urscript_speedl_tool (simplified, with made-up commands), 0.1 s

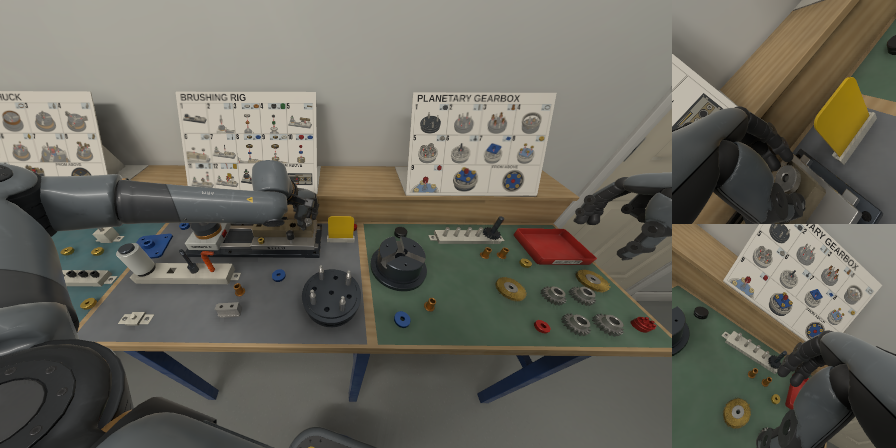R 445 256 263, 0 100 0, 9 0 100, 62, tips 17 7 124, 27 86 125, 6 86 125, -13 40 67. L -87 446 511, 1 100 0, -36 0 -93, 36, tips 17 -21 123, 26 -73 125, 6 -73 125, -13 -40 66. Base. Head 15 42. Camera 1400, 0 67 74, 100 0 0

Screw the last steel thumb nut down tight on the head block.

right: speedl(in_tool([0.000, 0.000, 0.000, 0.00, 0.00, 0.00]), a=5)
right: rq_move(89)
right: set_thumb([0.000, 0.000, 0.000])
right: set_index([0.000, 0.000, 0.000])
right: set_middle([0.000, 0.000, 0.000])
right: set_ring([0.000, 0.000, 0.000])
left: speedl(in_tool([-0.004, -0.001, 0.001, 0.00, 0.01, -2.08]), a=5)
left: rq_move(158)
left: set_thumb([0.000, 0.000, 0.000])
left: set_index([0.000, 0.000, 0.000])
left: set_middle([0.000, 0.000, 0.000])
left: set_ring([0.000, 0.000, 0.000])
set_base([0.000, 0.000, 0.00])
set_head([0.00, 0.00])
